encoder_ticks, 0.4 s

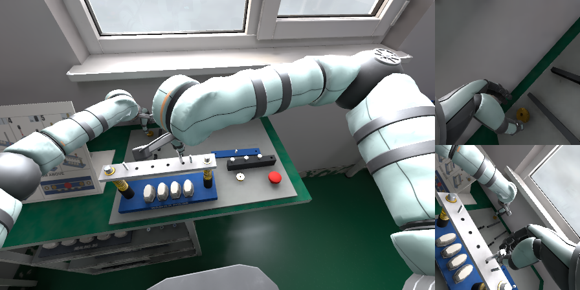R joints 102 39 -72 120 97 -106 123, 425 28 233, 0 0 -100, 97 25 0, 4, tips 13 31 105, 21 50 106, 5 44 105. L joints 76 37 -65 56 70 -61 58, 706 179 61, 0 0 -100, -100 2 0, 44, tips 13 -11 105, 20 -67 105, 5 -67 105. Torso joints 229. Base. Head -9 41. Camera 151 -13 550, 64 -12 -76, -16 -99 2
3210,2488,1232,3415,3148,836,3451,4,13,31,105,21,50,106,5,44,105,2913,2464,1313,2684,2847,1349,2704,44,13,-11,105,20,-67,105,5,-67,105,229,0,0,2048,1943,2514

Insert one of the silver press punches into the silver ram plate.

3178,2506,1264,3382,3180,880,3387,0,12,40,102,19,42,103,5,41,104,2913,2463,1313,2683,2847,1349,2704,43,13,-11,105,20,-68,105,5,-67,105,229,0,0,2048,1943,2514
